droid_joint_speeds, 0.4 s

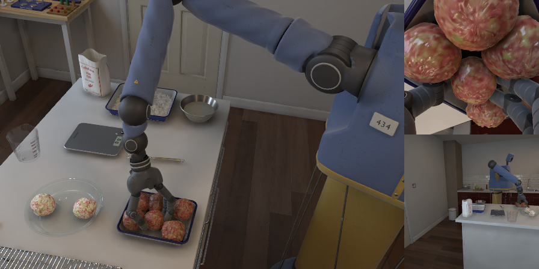R joints -8 104 -25 118 -36 14 -41, 515 -547 943, 16 39 -91, -92 38 0, 54, tips 0 -38 177, 15 41 178, -15 36 178. Torso joints 806. Base. Camera 1088 -60 1890, -67 -40 -62, -55 83 6

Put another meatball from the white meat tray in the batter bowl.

[0.04, 0.05, -0.03, 0.03, 0.02, 0.03, 0.03, 0.76, 0.000, -0.005, -0.002, 0.000, -0.004, -0.002, 0.000, -0.006, -0.002, 0.000, 0.000, 0.000, 0.000]
